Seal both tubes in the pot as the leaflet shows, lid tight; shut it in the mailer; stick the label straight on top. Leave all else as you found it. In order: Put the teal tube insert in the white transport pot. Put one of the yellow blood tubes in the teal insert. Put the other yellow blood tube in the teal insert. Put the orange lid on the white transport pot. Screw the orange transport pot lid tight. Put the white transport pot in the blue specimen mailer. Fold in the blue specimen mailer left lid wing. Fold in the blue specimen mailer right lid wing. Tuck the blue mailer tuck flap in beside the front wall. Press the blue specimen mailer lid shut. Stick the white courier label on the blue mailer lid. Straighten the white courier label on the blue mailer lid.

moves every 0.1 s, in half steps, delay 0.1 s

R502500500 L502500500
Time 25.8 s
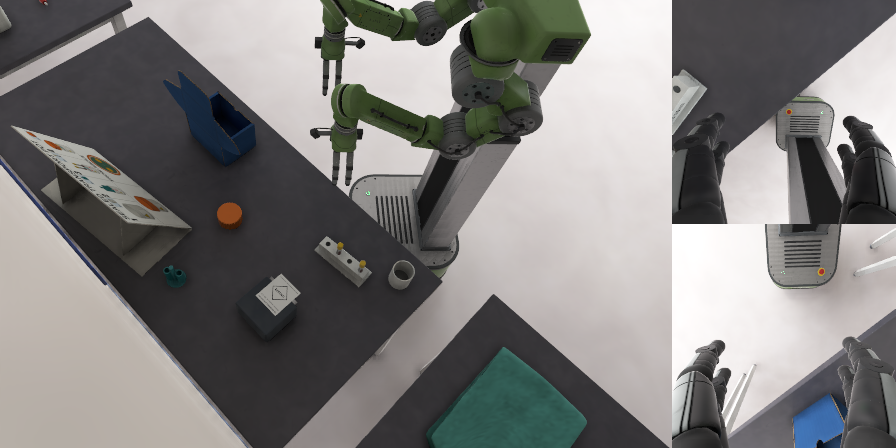C562 R526797529500600500506500400126t518426647i518574647m482574647r482426647e595762551 L535805456500600500494500600126t518574647i518426647m482426647r482574647e609766453

R502494500 L502494500
R502480500e500482500 L502480500e500482500
R502464500e500466500 L502464500e500466500
R502450500e500452500 L502450500e500454500
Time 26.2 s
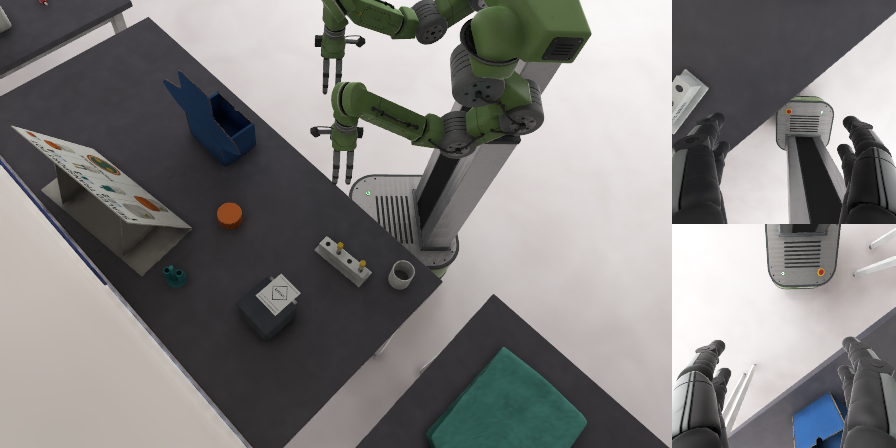C562 R526795529500600500506500400126t518426647i518574647m482574647r482426647e595761551 L535802456500600500494500600126t518574647i518426647m482426647r482574647e609764453

R502446500e500448500 L502446500e498450500
R502450500e500450500 L500450500e500450500
R502452500e500452500 L502452500e500452500
R500452500e500454500 L502452498e500452500
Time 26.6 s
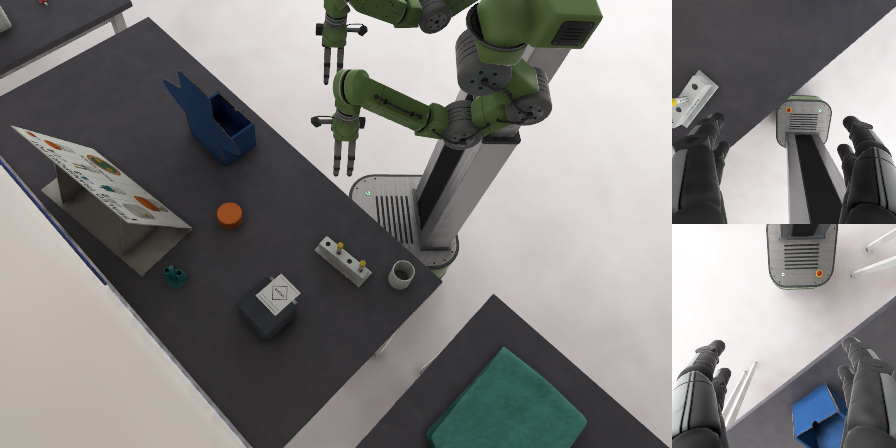C562 R527784530500600500506500400126t518426647i518574647m482574647r482426647e595751551 L535792456500600500494500600126t518574647i518426647m482426647r482574647e608754453

R500458500e500460500 L502460498e502458500
R502474500e502472502 L502476500e502470498
hold
R502498500
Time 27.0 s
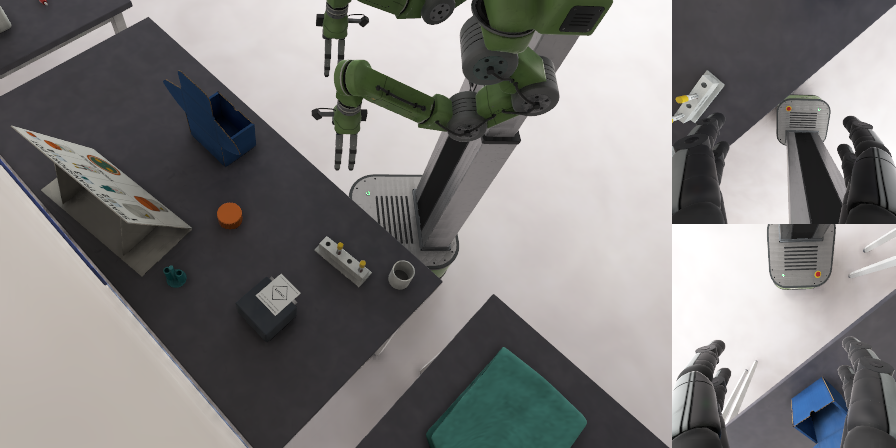C562 R526777530500600500506500400126t518426647i518574647m482574647r482426647e595742551 L536785456500600500494500600126t518574647i518426647m482426647r482574647e609746453

hold
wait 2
B500500501
B501499507
B503498515
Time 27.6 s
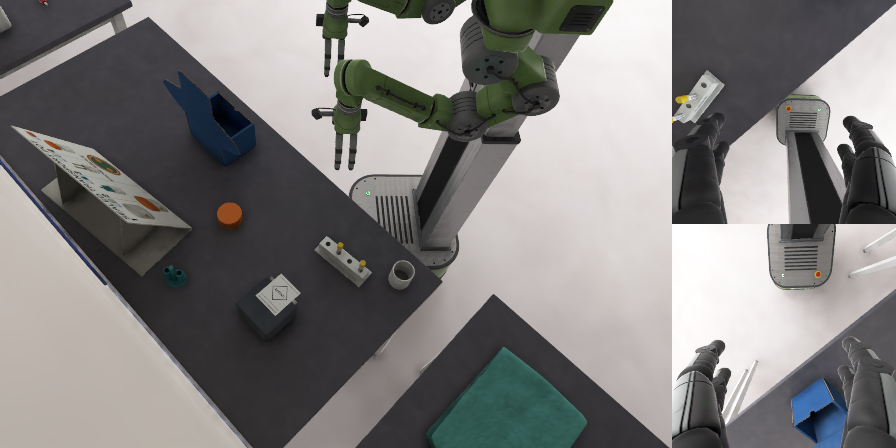C562 R526777529500600500506500400126t518426647i518574647m482574647r482426647e595742551 L536785456500600500494500600126t518574647i518426647m482426647r482574647e609745453

B505497524
B507496531
B509495539
B511494547
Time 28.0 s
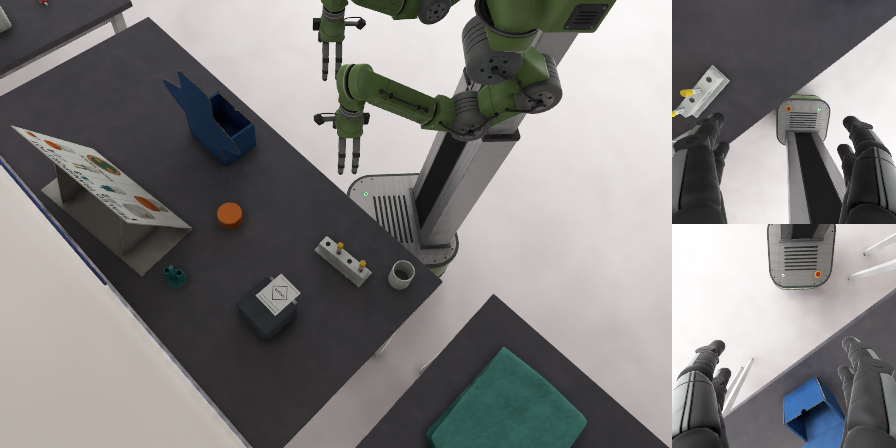C562 R523777525500600500512500401126t518426647i518574647m482574647r482426647e590742550 L537785452500600500488500599126t518574647i518426647m482426647r482574647e610745453

B512493555
B514493561
B515492567
B516492572
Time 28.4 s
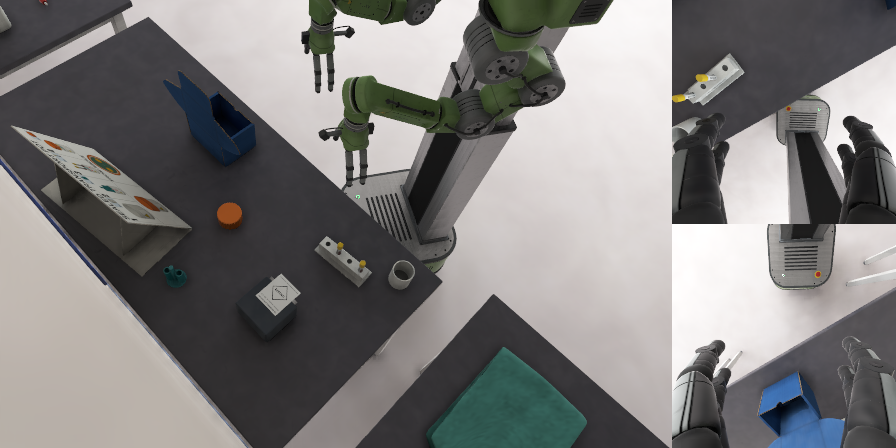C562 R516777512500600500527500404126t518426647i518574647m482574647r482426647e578742548 L540785442500600500473500596126t518574647i518426647m482426647r482574647e613745455

B517491577
B518491581
B519490584
B519490586
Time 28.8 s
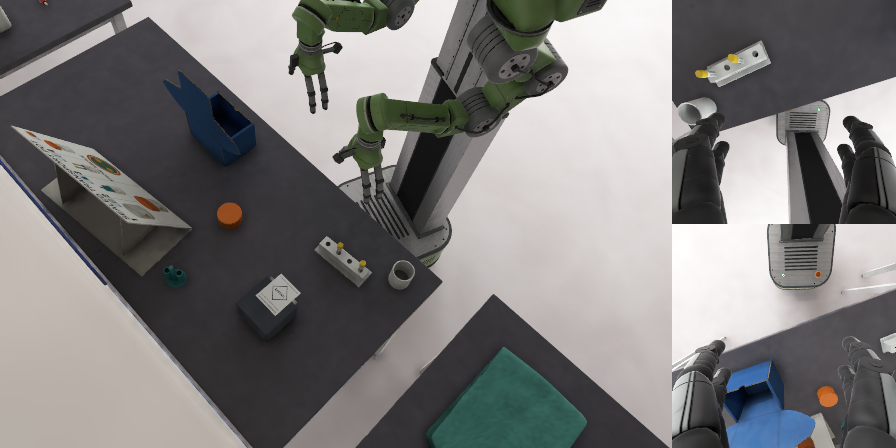C562 R509777492500600500547500412126t518426647i518574647m482574647r482426647e562742540 L548785429500600500453500588126t518574647i518426647m482426647r482574647e616745457

B520490588
B520490588
B520490588
B519490586
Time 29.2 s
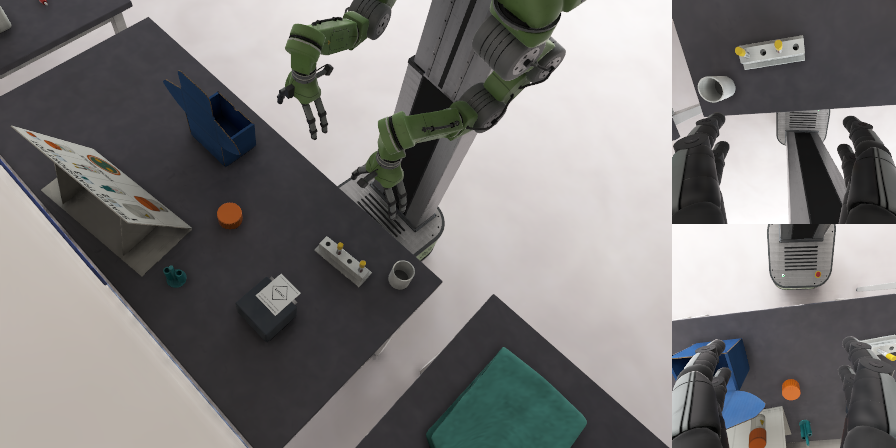C562 R507777469500600500568500426126t518426647i518574647m482574647r482426647e547742528 L561785417500600500433500574126t518574647i518426647m482426647r482574647e619745461

B519490584
B518491581
B517491578
B516492573
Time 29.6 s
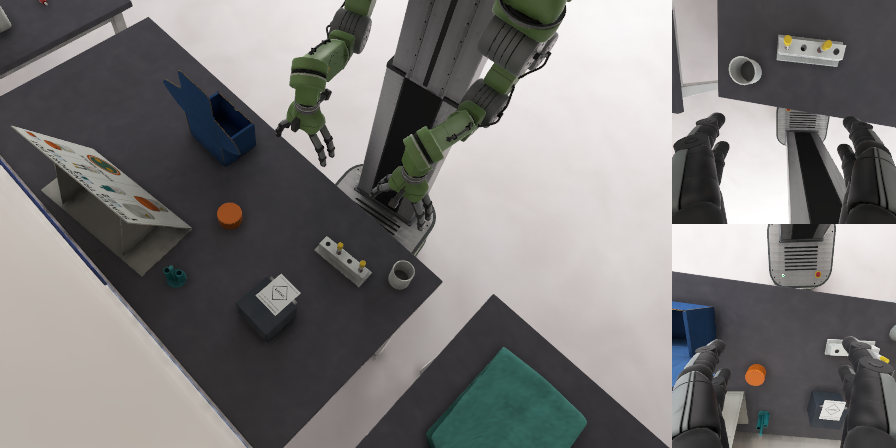C562 R511777445500600500583500445126t518426647i518574647m482574647r482426647e535742513 L575785408500600500417500555126t518574647i518426647m482426647r482574647e621745465

B515492568
B514493562
B512493556
B511494548
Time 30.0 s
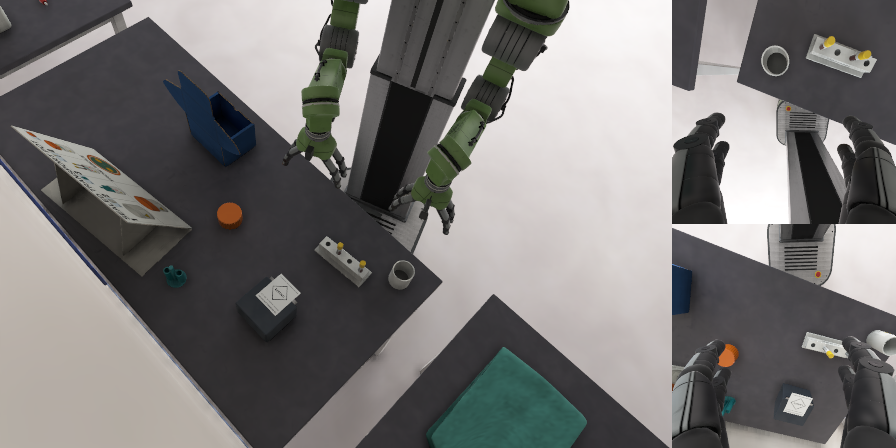C562 R517777430500600500592500460126t518426647i518574647m482574647r482426647e528742499 L587785404500600500408500540126t518574647i518426647m482426647r482574647e623745469

L502498502 B509495541
B507496533
B505497525
B503498516
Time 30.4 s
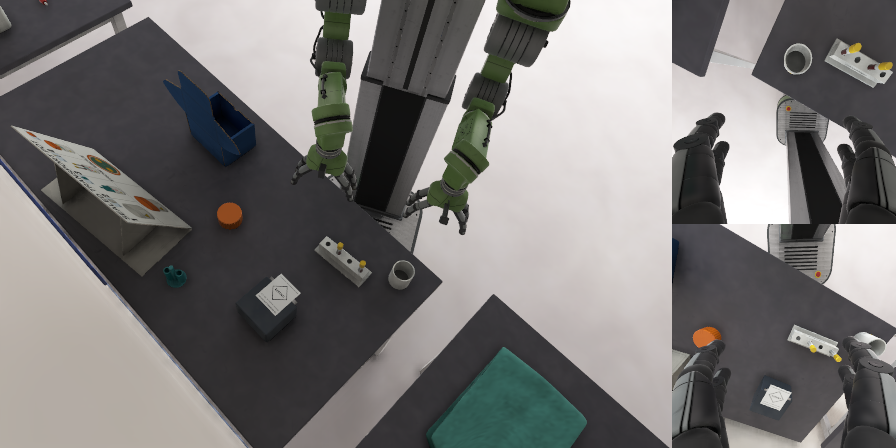C562 R524777417500600500597500474126t518426647i518574647m482574647r482426647e525742489 L597785403500600500404500526126t518574647i518426647m482426647r482574647e623745471

B502499508
hold
hold
hold
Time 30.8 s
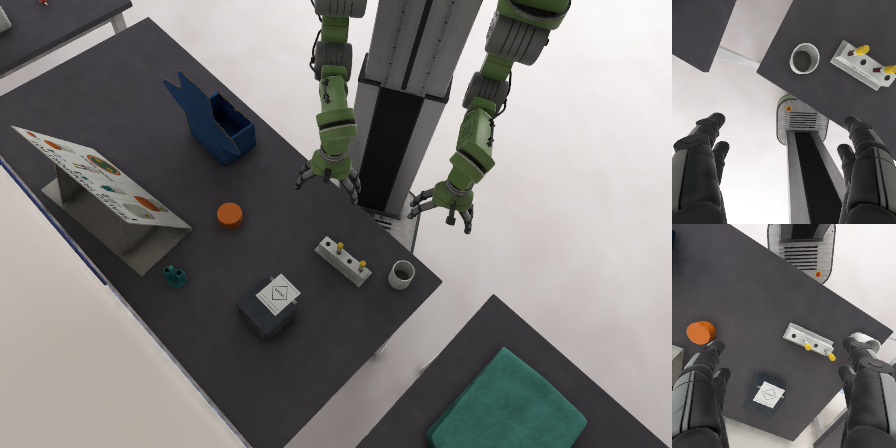C562 R526777415500600500597500477126t518426647i518574647m482574647r482426647e525742487 L599785403500600500403500523126t518574647i518426647m482426647r482574647e623745472

R500508482494500501500t500504500i500496500m500496500r500504500 L494508482t500495500i500505500m500505500r500495500
R501518459488500499500t500510500i500490500m500490500r500510500 L485518458t500490500i500510500m500510500r500490500
R499530430480500500500t500512500i500489500m500489500r500511500 L475528429t500488500i500512500m500512500r500488500
R495538411473500500500t500510500i500489500m500489500r500511500e500546473 L469536411t500490500i500511500m500511500r500489500e473510420
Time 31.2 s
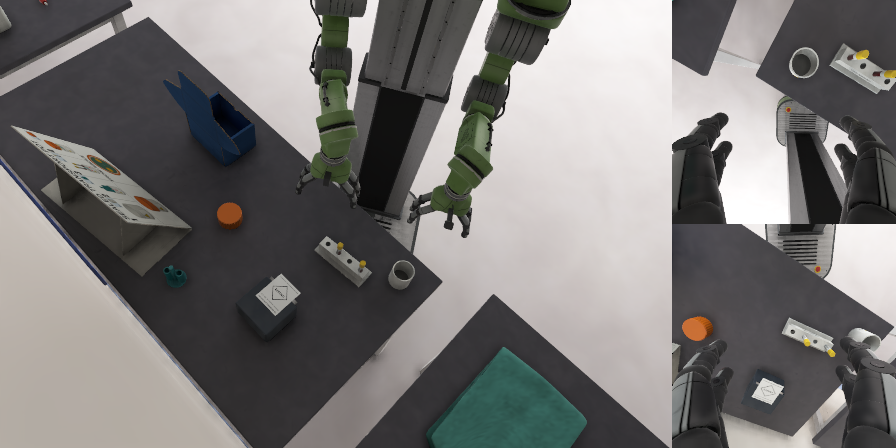C562 R526779411500600496597499477121t518431647i518569647m482569647r482431647e525746484 L598787399500600500403500523121t518568647i518432647m482432647r482568647e621747468

R480540407475502503500t500507500i500489500m500489500r500511500 L467536409t500493500i500511500m500511500r500489500
R459536419479506501500t500505500i500489500m500489500r500511500 L472530422496500499500t500495500i500504500m500504500r500496500
R427528443485508503500t500505500i500489500m500489500r500511500 L482522443493500486500t500495500i500504500m500504500r500496500
R403522466491508502500t500506500i500489500m500489500r500511500 L490514461490498473500t500502500i500506500m500506500r500494500
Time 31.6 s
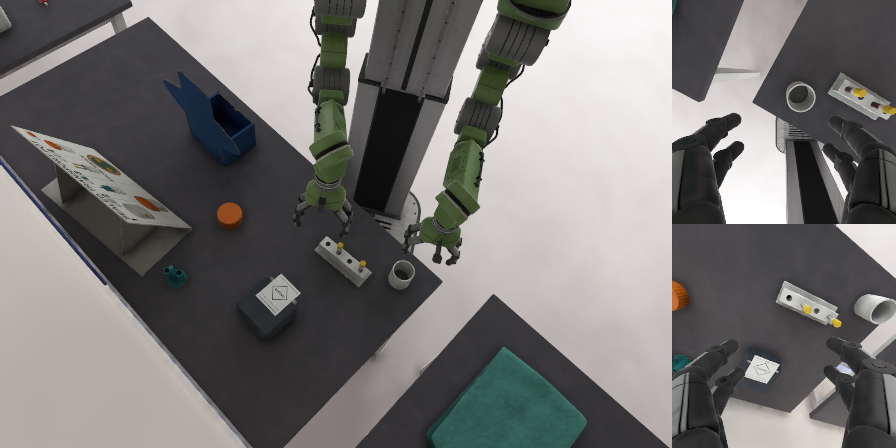C562 R522787393499598482597497476095t518443647i518554647m482554647r482446647e524754476 L591794381501600501403501523097t518557647i518444647m482444647r482556647e616748451

R390518479495508503500t500507500i500489500m500489500r500511500 L502506466483498467500t500488501i500527499m500527499r500473499
R387516485495508503500t500508500i500489500m500489500r500511500 L515502462476500468500t500499500i500501500m500501500r500499500
R387514485495508505500t500509500i500489500m500489500r500511500 L527500455474502470500t500499499
R387516483497506505500t500509500i500488500m500488500r500512500 L534498448472502471500
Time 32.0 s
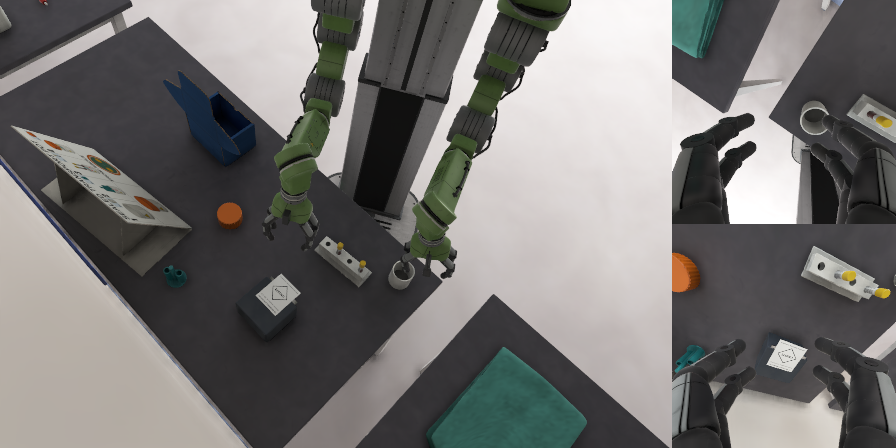C562 R501791386497597478595496471073t518451647i518541647m482541647r482459647e520756471 L592796372522597491405523521074t518550648i518460647m482460647r482540647e611749446

R387516481497506505500t500509500i500488500m500488500r500512500 L543498446469504473500
R387516481497508503500t500510500i500488500m500488500r500512500 L549496445466504476500
R389516481497508503500t500512499i500494499m500494499r500506499 L554494444464504478500
R389516481497508505500t500512499i500495499m500495499r500505499 L555492445464506479500
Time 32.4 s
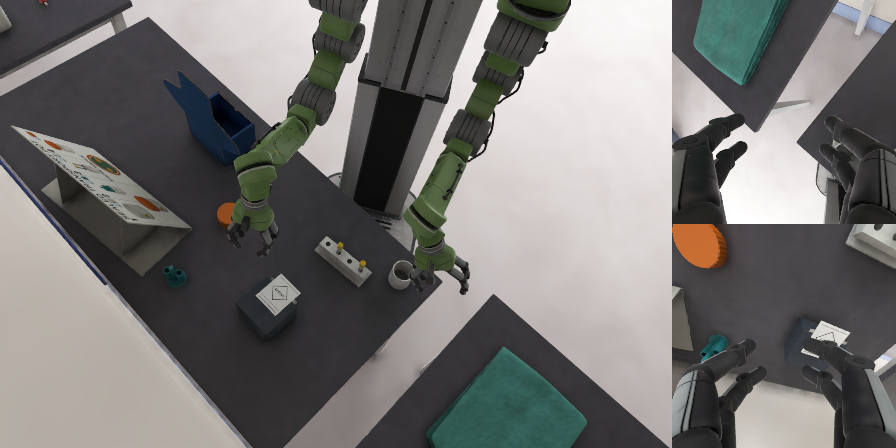C562 R477795382494597476594497466047t518463647i518527647m482527647r482473647e513755464 L601796360539588472412545516089t518553646i518448647m482448647r482552647e611752446

R390518479497508505500t500503499 L558490443464508479500
R390518477495508505500t500508498i500483495m500483495r500516495 L562490442461508481500
R391518475495508505500t500502500i500499500m500499500r500501500e442494458 L564490443461508481500e511514513
R391518475495508505500t500503501 L565490441461508483500
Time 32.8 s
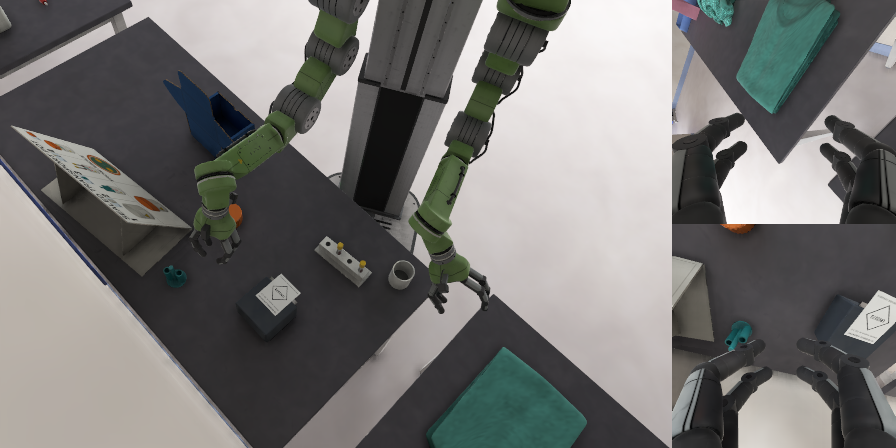C562 R455799376491596475592499461029t518473646i518519645m482519645r482481645e502753456 L613794347549571450420559506089t518553646i518448647m482448647r482552647e613757449

R393516476497508503500i500505502m500505502r500495502 L565490441463510483500
R396514479497508503500t500512496i500484494m500484494r500516494 L567490441463512483500
R418512483495508503500t500502500i500502500m500502500r500498500 L566490443462516485500
R443508491i500506502m500506502 L568490446462518487500
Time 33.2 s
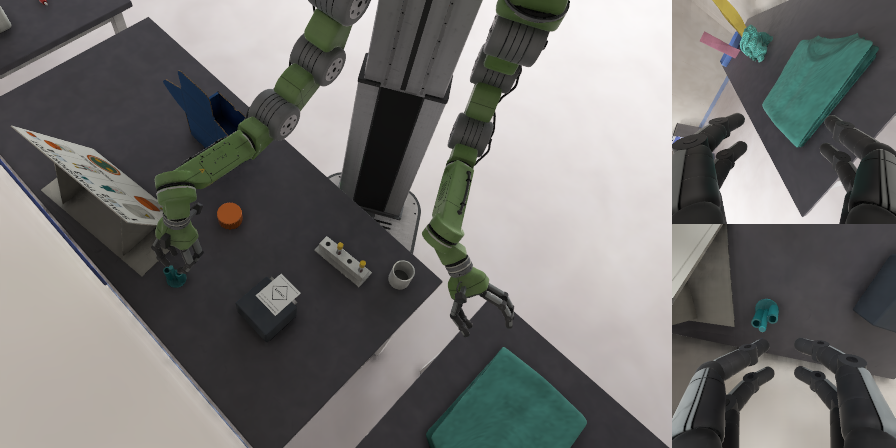C562 R432803371488596474590499457021t518479646i518516645m482516645r482483645e489748447 L626791334552550431428569495089t518553646i518448647m482448647r482552647e616760451

R472502498497502503500r500490503 L566492451463522490500
R491498502 L563496455467526491500
L555500463472530496500
L547508474480534500500
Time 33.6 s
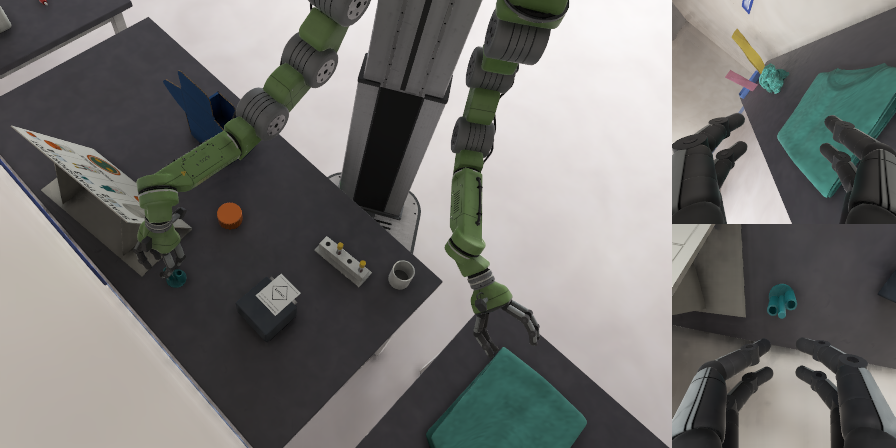C562 R424804369487595472589499455027t518478646i518522647m482522647r482479646e484744444 L638789322544528415432572488089t518553646i518448647m482448647r482552647e619765452

L534512487487534503500
L521516497493532505500
L514514501497528505500
L511510507499522506500
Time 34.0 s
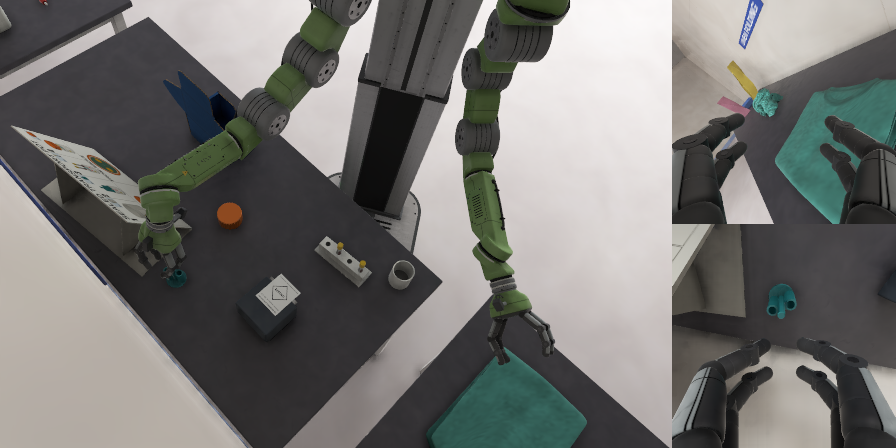C562 R424804369486595472589500454028t518478646i518522647m482522647r482478646e485745444 L644791318526520405429571495089t518553646i518448647m482448647r482552647e622763453

L508508510499520506500
L504510511501520506500
L501516513500522508500
L496522518502528511500e519468478
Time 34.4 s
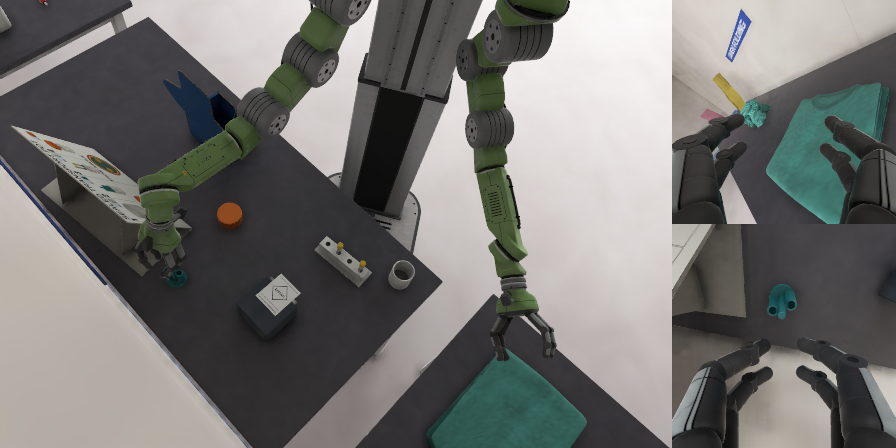C562 R424804369486595472589500454028t518478646i518522647m482522647r482478646e485745444 L645793319509519402427568506089t518553646i518448647m482448647r482552647e625748448

L492530525504536511500e523486481
L489534532506538512500e524500483
Re498500498 L485538538505538513500e523514489
Re498496498 L483534541505538515500e523524491
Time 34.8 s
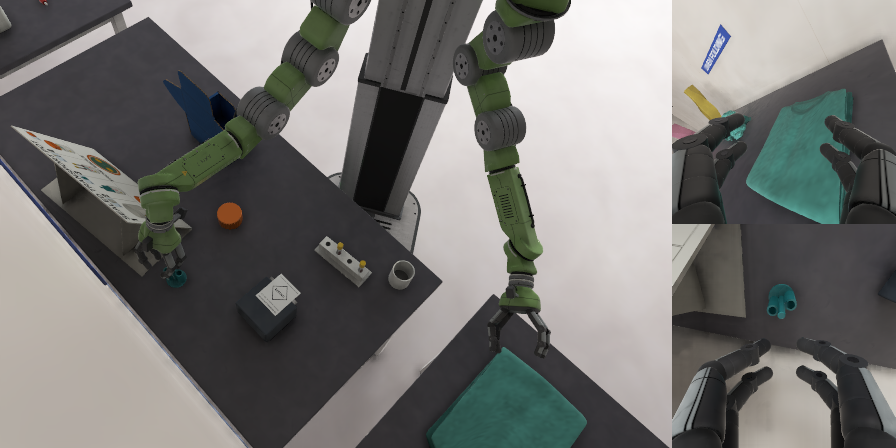C562 R424804369486595472589500454028t518478646i518522647m482522647r482478646e485744444 L642799323484521404425561526089t518553646i518448647m482448647r482552647e629745445

L477536546507538516500
L474536554507538514500
L471536555507536514500
L473530549506532512500
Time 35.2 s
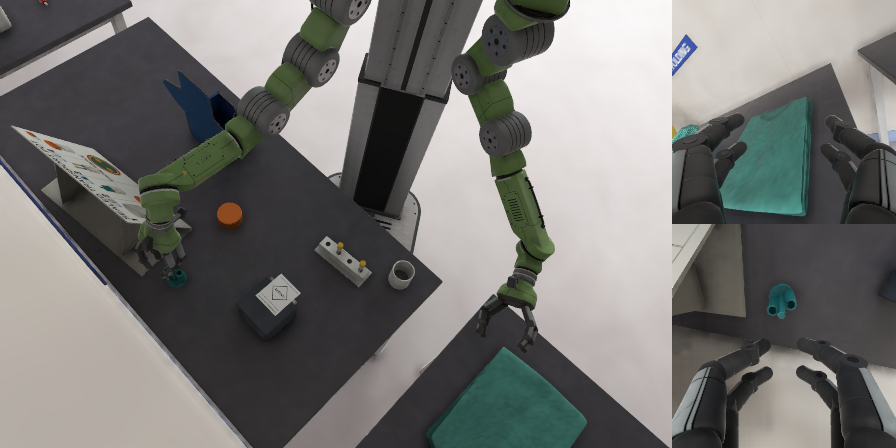C562 R424804369486595472589500454028t518478646i518522647m482522647r482478646e485744444 L637807333458522412429552547089t518553646i518448647m482448647r482552647e634748443

L479522538504524509500
L489510520503512505500
L496502507
hold
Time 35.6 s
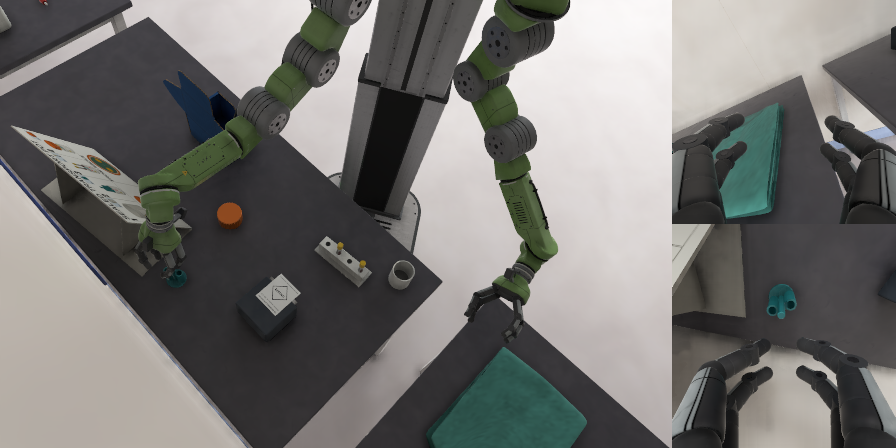C562 R425804369486595472589500454028t518478646i518522647m482522647r482478646e485744444 L632812341442521421434546560089t518553646i518448647m482448647r482552647e637750441

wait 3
Le490536518
Le490536518
L502498502
R502498502 Le490536518
Le490536518
hold
hold
R503520507e500494500 Le504492493
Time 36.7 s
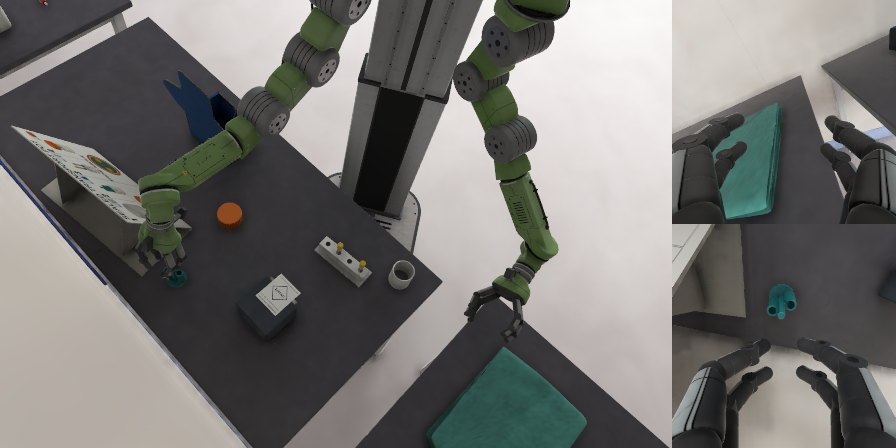C562 R425804369486595472589500454028t518478646i518522647m482522647r482478646e485744444 L632812341442522421435546560089t518553646i518448647m482448647r482552647e637749441

R502542511
R503558513502500500500
R502558509
R501550504
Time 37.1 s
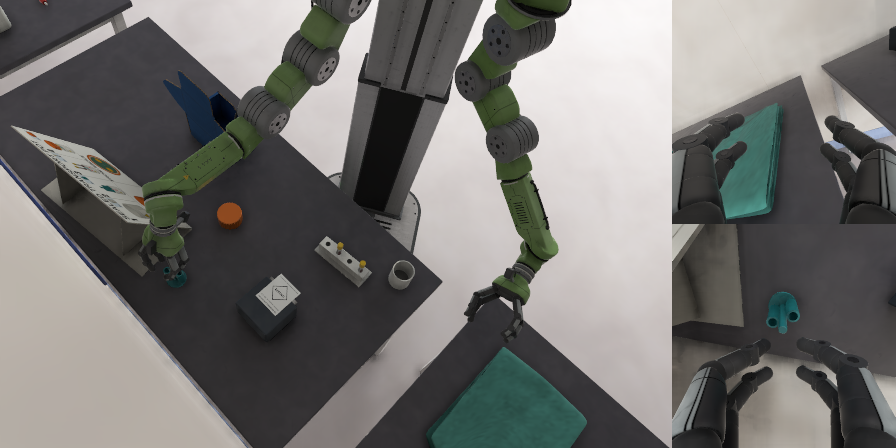C562 R425813371486595473589500454028t518478646i518522647m482522647r482478646e485744445 L632812341442522421435545560089t518553646i518448647m482448647r482552647e637748440

R501540504
R501524504
hold
hold
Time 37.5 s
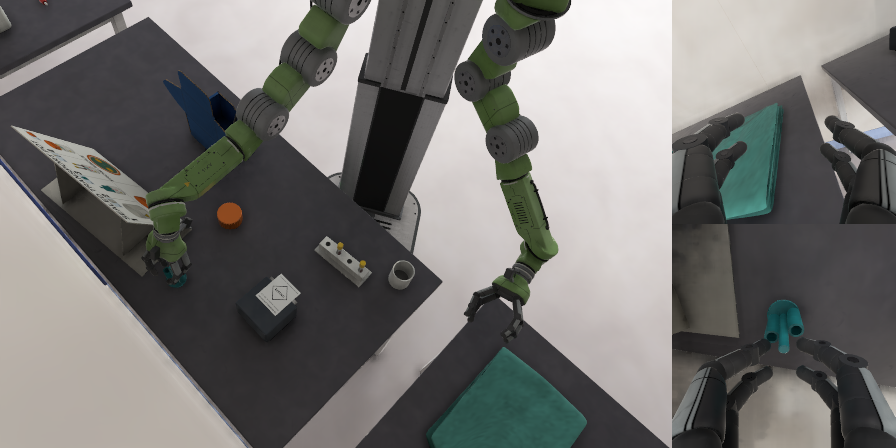C562 R425821371486595473589500454028t518478646i518522647m482522647r482478646e484745444 L632812341442522421435546560089t518553646i518448647m482448647r482552647e637748441

hold
Rt500505500i500494500m500494500r500504500
hold
Rt500505500i500494499m500494499r500504500
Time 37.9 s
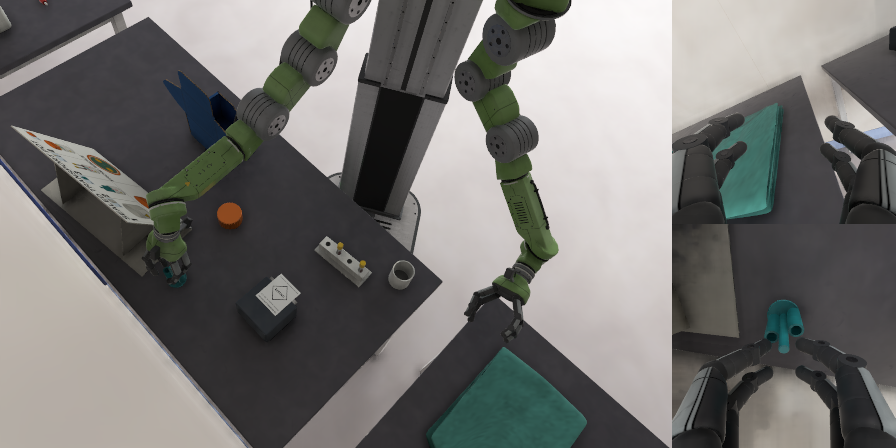C562 R425821371486595473589500454022t518481646i518519647m482519647r482480646e484745444 L632812341442522421435546560089t518553646i518448647m482448647r482552647e637748441

Rt500505500i500494499m500494499r500504500
Rt500505500i500495500m500495500r500504500
Rt500505500i500496500m500496500r500504500
Rt500504500i500496500m500497500r500504500
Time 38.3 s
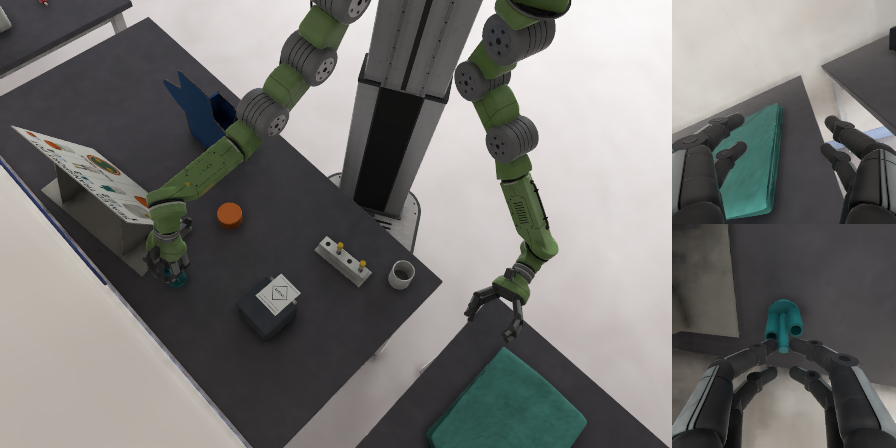C562 R425821371486595473589500454010t518487647i518513647m482513647r482485646e484745444 L632812341442522421435546560089t518553646i518448647m482448647r482552647e637748441

Rt500499500i500500499r500504500
Rt500503499i500496498m500497499r500502499
Rt500508496i500488495m500490496r500509496
Rt500514494i500482492m500484492r500515493
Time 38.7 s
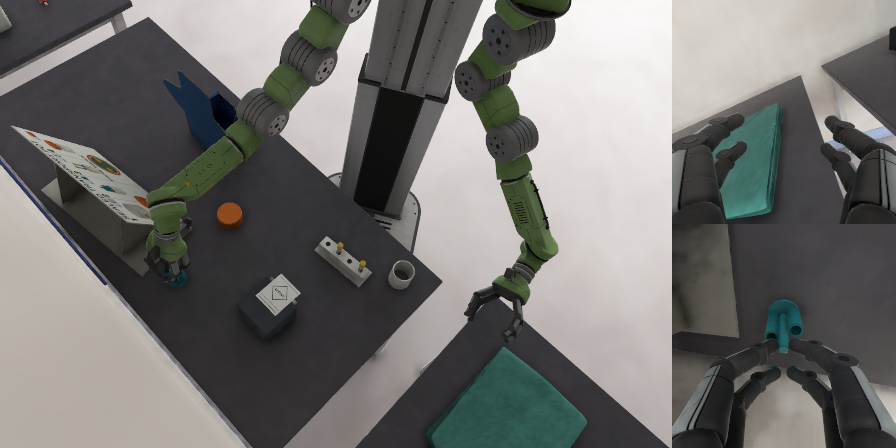C562 R425821371486595473589500454009t518488647i518513646m482510646r482489646e484745444 L632812341442522421435546560089t518553646i518448647m482448647r482552647e637748441

Rt500514494i500480491m500484492r500515493
hold
hold
R504478501m500488494
R514456503502496498500
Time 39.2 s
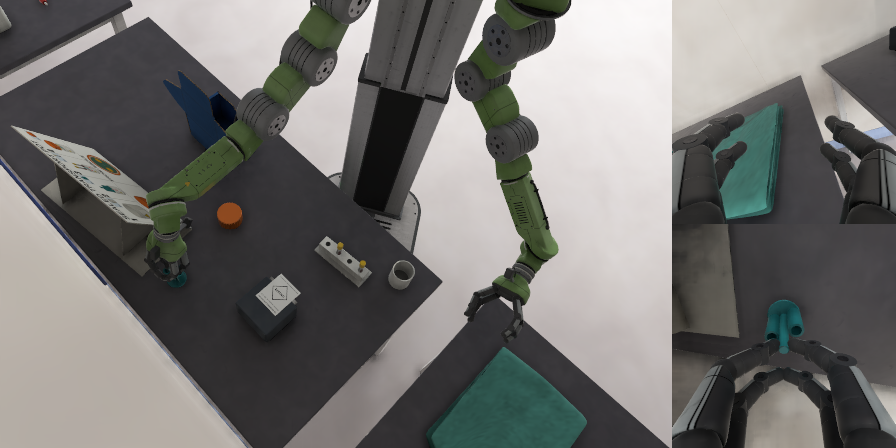C562 R425820371486595473589500454006t518489646i518511646m482504644r482493644e484745444 L632812341442522421435546560089t518553646i518448647m482448647r482552647e637748441

R540440505505488497500
R570438508505480495500
R593444507503476495500
R603452505501476494500
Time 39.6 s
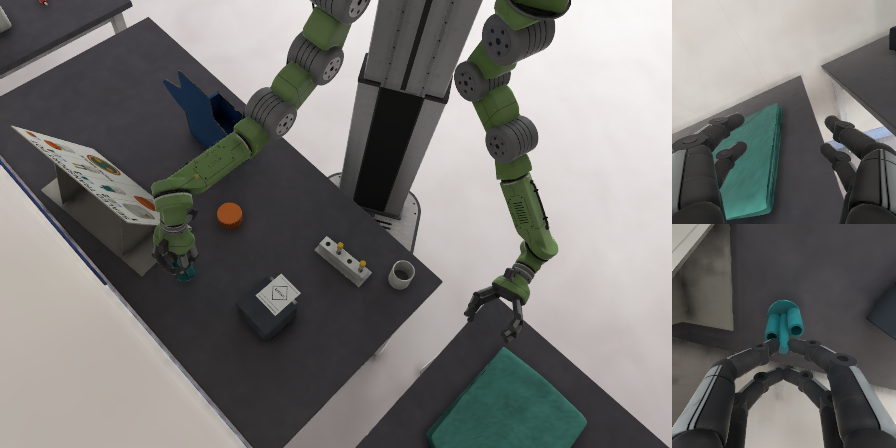C562 R434809372490596474593500463006t518489646i518511646m482504644r482493644e489747447 L632812341442522421435546560089t518553646i518448647m482448647r482552647e637748441

R606460503499476496500
R608466502499476496500
R609470500498476498500
R611472500498476498500
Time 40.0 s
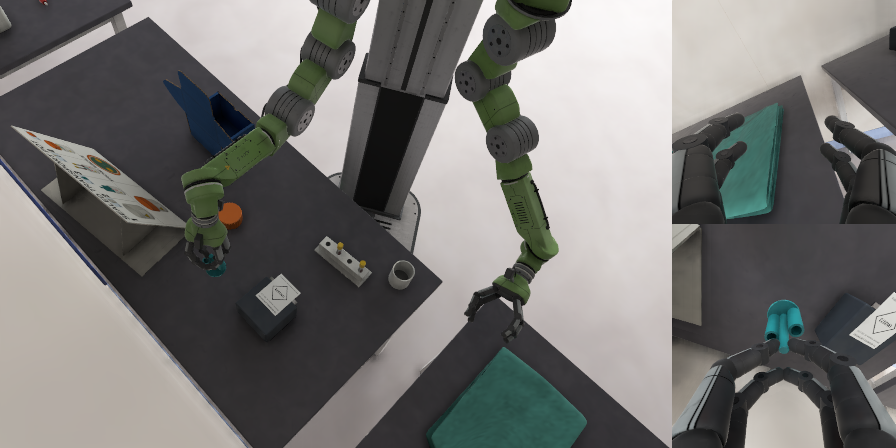C562 R457801372497596472598497479006t518489646i518511646m482504644r482493644e500751453 L632812341442522421435546560089t518553646i518448647m482448647r482552647e637748441

R610472502497476497500
R612474503498476498500
R612478503498476500500
R613480501498476500500
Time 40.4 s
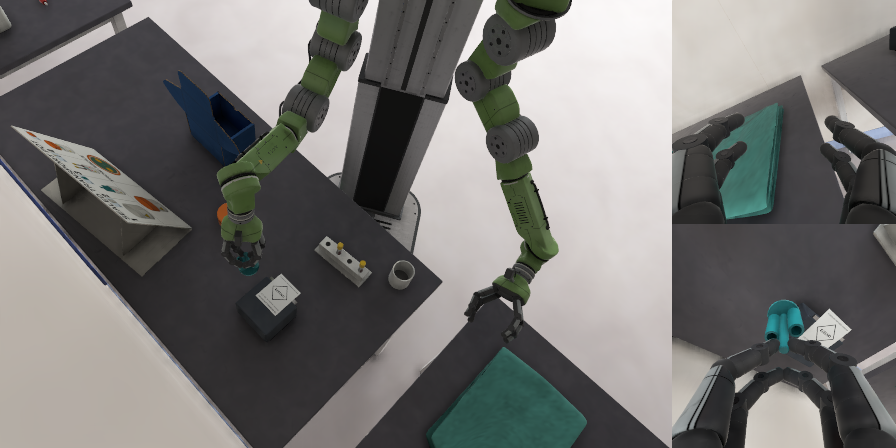C562 R479795372501595470600497496006t518489646i518511646m482504644r482493644e509754458 L632812341442522421435546560089t518553646i518448647m482448647r482552647e637748440

R610484502500478500500
R613484501500478500500
R613486501502478502500
R612490503502478502500
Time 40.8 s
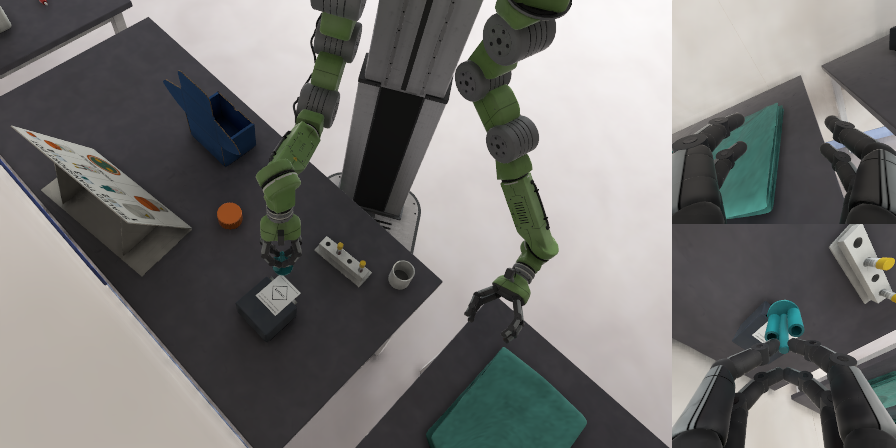C562 R502792372505595470599499511006t518489646i518511646m482504644r482493644e517755462 L632812341442522421435545560089t518553646i518448647m482448647r482552647e637748440

R612492503502480502500
R612494503502480502500
R612496503502480502500
R610498502502480500500 L500498502
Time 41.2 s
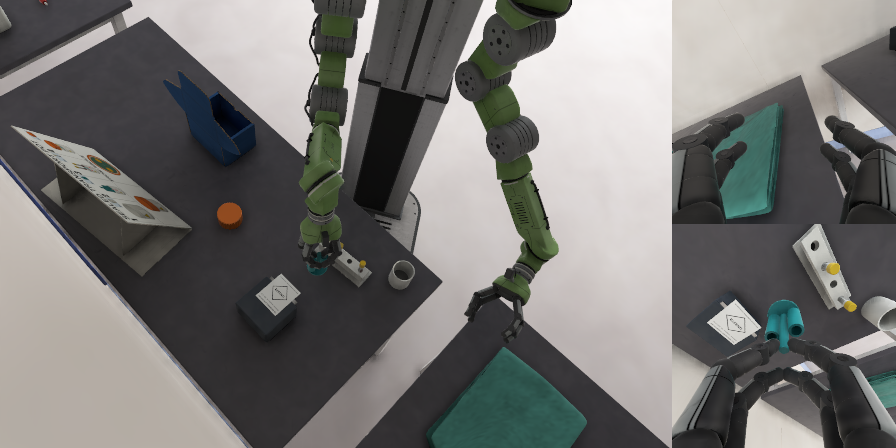C562 R526791372506596472597501526006t518489646i518511646m482504644r482493644e523755463 L632812341442522421435545560089t518553646i518448647m482448647r482552647e637748440

R610502502502480498500
R611504500500478498500
R610508502498480498500
R608510502498480498500
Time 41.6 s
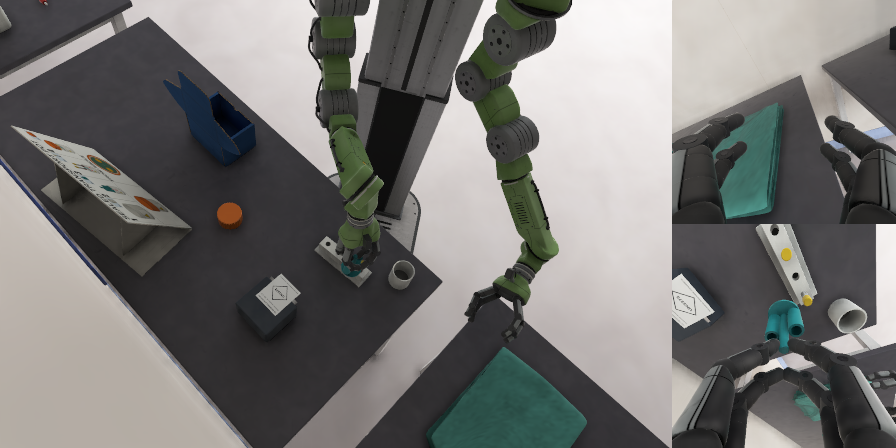C562 R549792372509596474592502539006t518489646i518511646m482504644r482493644e529755461 L632812341442522421435545560089t518553646i518448647m482448647r482552647e637748440

R606514501498480498500
R602516501497480495500
R582514502497484495500
R555510502497490495500
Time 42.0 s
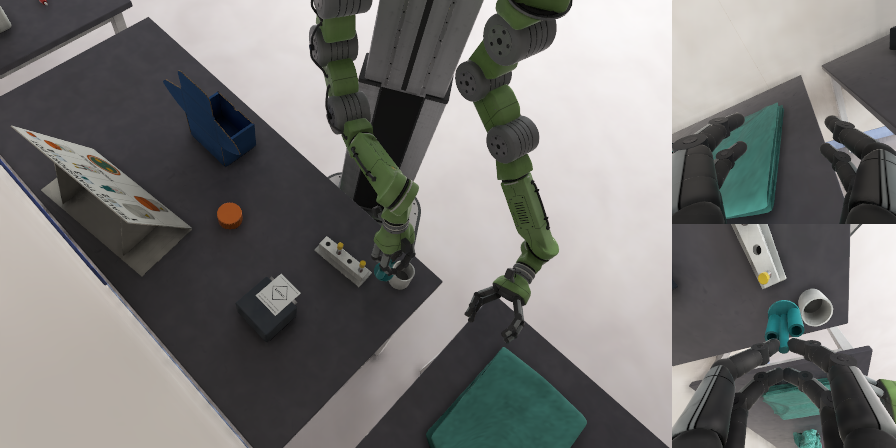C562 R571795372514596475586501551006t518489646i518511646m482504644r482493644e536755458 L632812341442522421435545560089t518553646i518448647m482448647r482552647e637748440

R526504502
hold
hold
hold
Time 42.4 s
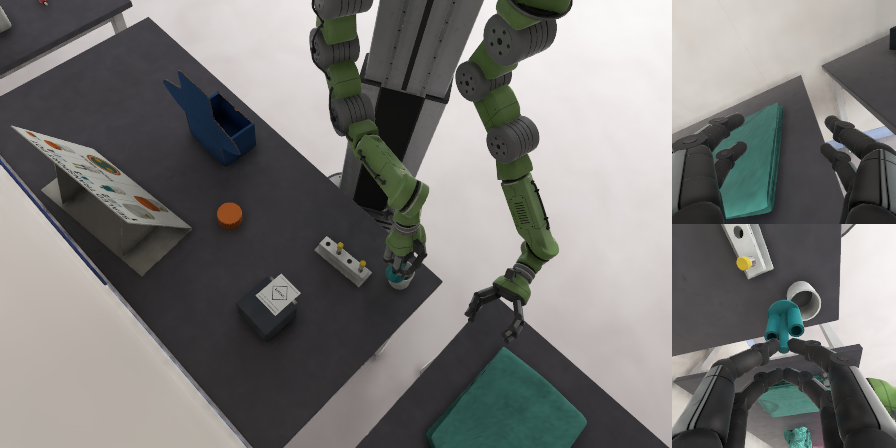C562 R576796372516595474584500554006t518489646i518511646m482504644r482493644e538755457 L632812341442522421435545560089t518553646i518448647m482448647r482552647e637748440

hold
hold
R497500503
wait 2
R497498503
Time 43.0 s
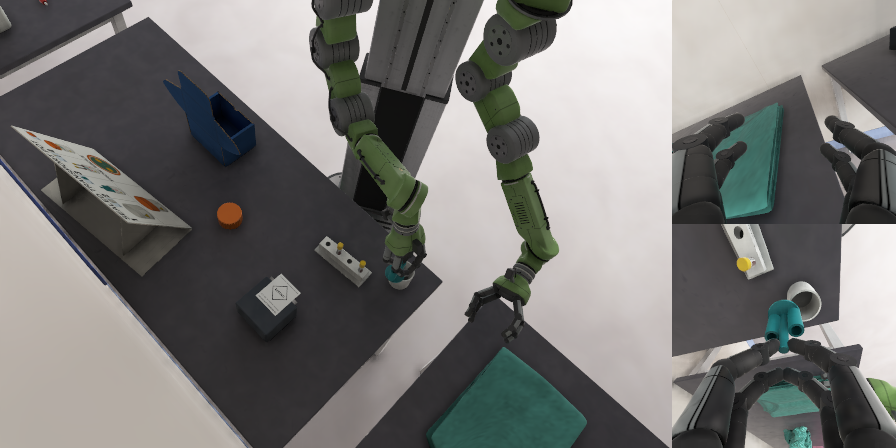C562 R576796372516595474584500554006t518489646i518511646m482504644r482493644e538755458 L632812341442522421435545560089t518553646i518448647m482448647r482552647e637748440

hold
R499498504
R512504511
R526510522498498500500
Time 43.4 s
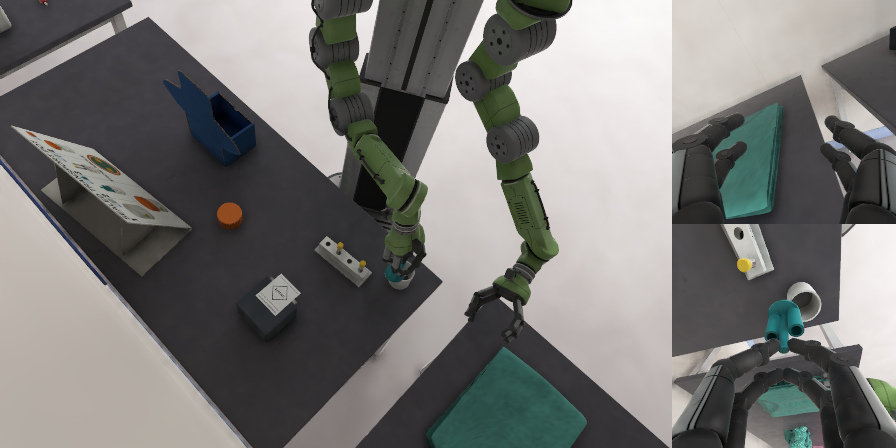C562 R576796372516595474584500554006t518489646i518511646m482504644r482493644e538755458 L632812341442522421435545560089t518553646i518448647m482448647r482552647e637748440

R537518529
R537522529
R524526520
R508530510
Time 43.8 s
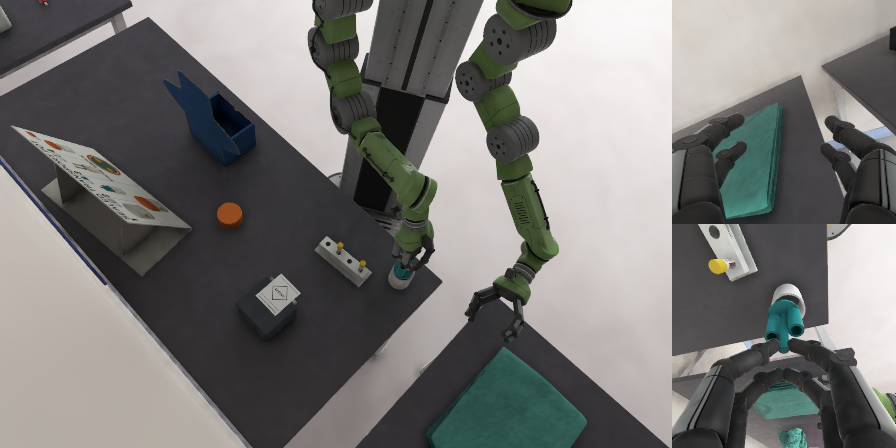C562 R584800377516595474584501555006t518489646i518511646m482504644r482493644e539757461 L632812341442522421435545560089t518553646i518448647m482448647r482552647e637748440

R499528504500500498500
R498526502
R498530502
R497536503t500514493i500481492
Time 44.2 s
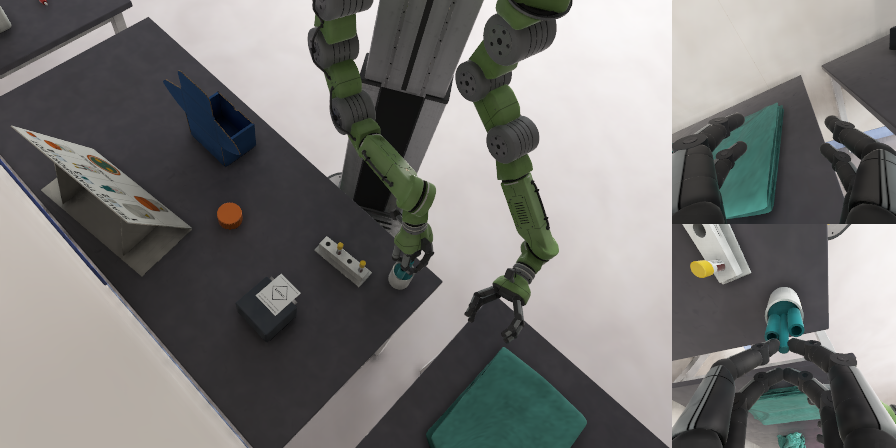C562 R584806378517595474584500555006t518489646i518511646m482504644r482493644e539759462 L632812341442522421435545560089t518553646i518448647m482448647r482552647e637748440

R499544504
R500546502
R500544502
R498536502
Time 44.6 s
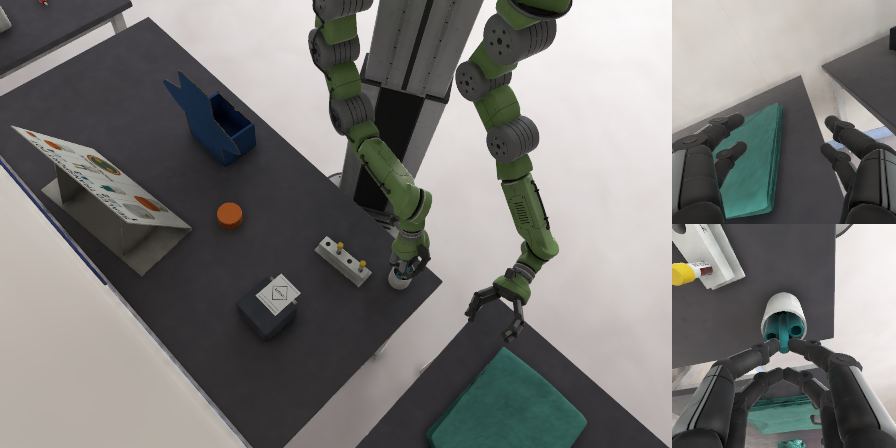C562 R584815378517595474584500555006t518490646i518512646m482504644r482493644e538761463 L632812341442522421435545560089t518553646i518448647m482448647r482552647e637748440

R497520503
R497506503
hold
hold
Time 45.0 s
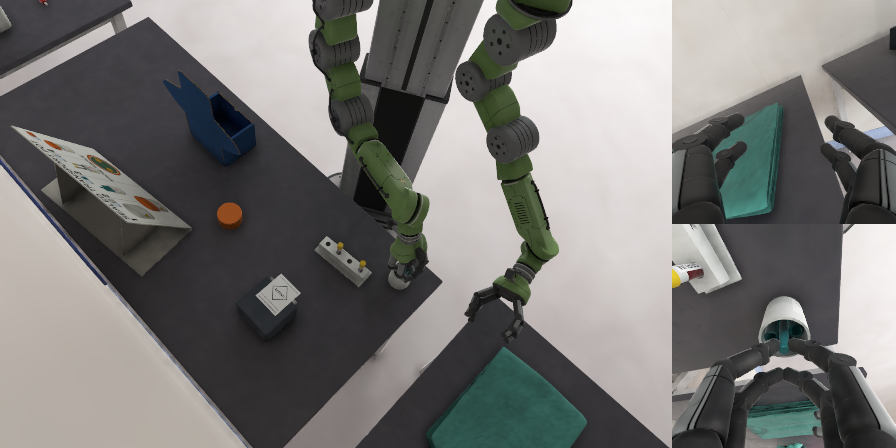C562 R584820378517595474584500555006t518490646i518512646m482504644r482493644e538762463 L632812341442522421435545560089t518553646i518448647m482448647r482552647e637748440

Rt500507497i500490496m500494497r500506497
Rt500501500i500499500m500499500r500501500
Rt500499500i500501500m500501500r500499500
Rt500499500i500502500m500501500r500498500
Rt500498500i500502500m500502500r500498500
Rt500498500i500502500m500503500r500498500
Rt500491500i500508500m500512501r500490501
Rm500513502r500490502
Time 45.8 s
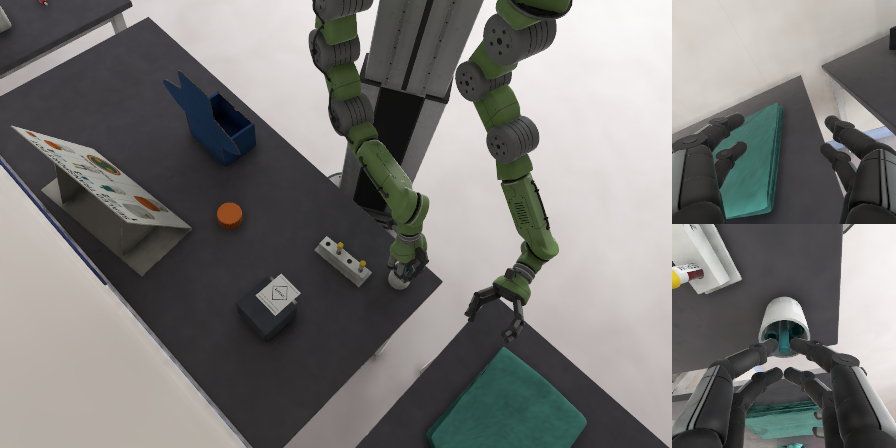C562 R584820378517595474584500555012t518486647i518515647m482507644r482490644e538762463 L632812341442522421435545560089t518553646i518448647m482448647r482552647e637748440

Rm500511502r500491502
Rr500495501
Rm500503501
Rr500498500
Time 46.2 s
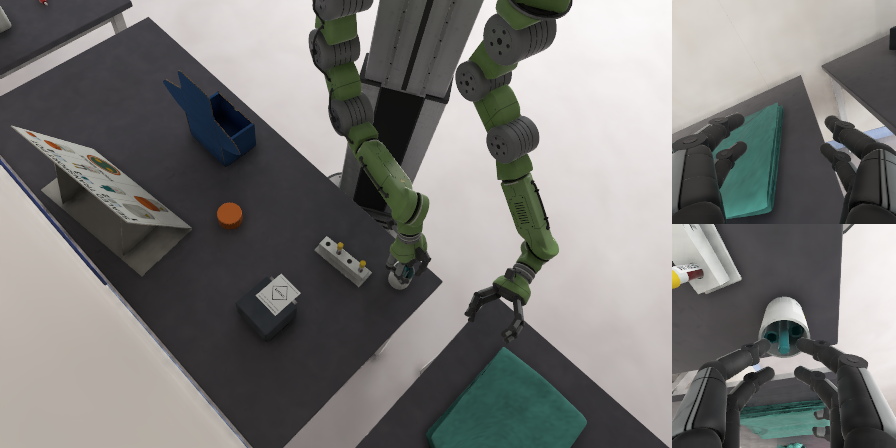C562 R584820378517595474584500555027t518478647i518522647m482520646r482480646e538762463 L632812341442522421435545560089t518553646i518448647m482448647r482552647e637748440

hold
Rm500501500
R500488502
R500468502e500488498
R489450502504502501500
